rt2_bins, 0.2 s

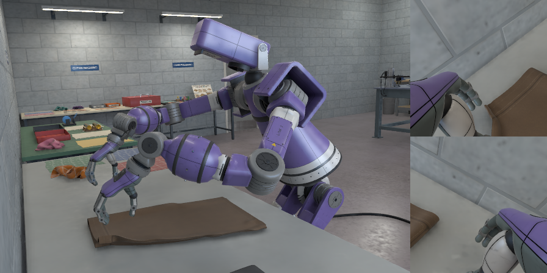R 650 -88 901, -3 14 -99, 98 21 0, 52, tips 15 13 124, 21 80 125, 4 81 126, -13 82 122. L 616 235 894, -1 -14 -99, -100 3 1, 52, tips 15 -13 124, 21 -80 125, 4 -80 125, -13 -81 122. Base. Camera 626 1132 1257, -28 -94 -18, -96 29 -5

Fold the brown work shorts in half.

0 128 128 128 128 128 128 117 128 128 128 128 128 128 128 128 128 128 128 128 132 110 128 128 127 120 117 128 128 128 128 128 128 128 128 128 128 128 128 129 128 135
